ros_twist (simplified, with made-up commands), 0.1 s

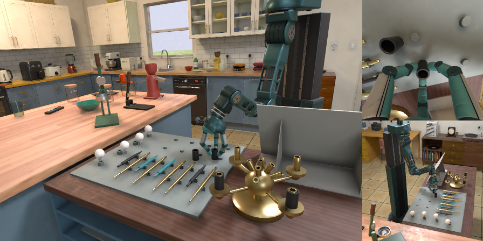R 491 4 44, 0 0 -100, -93 37 0, 25, tips 0 -21 152, 18 11 153, -17 10 153. Base. Camera 1100 657 481, -54 -78 -31, -81 58 -6

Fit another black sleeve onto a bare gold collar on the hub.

twist: {linear: {x: -0.001, y: 0.001, z: 0.061}, angular: {x: 0.00, y: 0.00, z: 0.00}}
gripper: {position: 0.007}
thumb: {thumb_x: 0.000, thumb_y: 0.029, thumb_z: -0.014}
index: {index_x: -0.033, index_y: -0.022, index_z: -0.022}
middle: {middle_x: 0.037, middle_y: -0.014, middle_z: -0.022}
cmd_vel: {linear: {x: 0.000, y: 0.000}, angular: {z: 0.00}}
